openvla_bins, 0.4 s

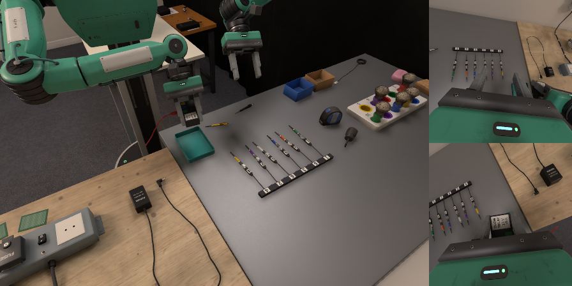R -69 -71 746, 24 95 18, -96 26 -11, 43. L 97 -204 727, 17 98 -4, -95 16 -26, 59. Camera 630, -2 -70 -72

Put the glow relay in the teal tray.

135 159 172 109 116 125 78 128 127 128 128 128 128 138
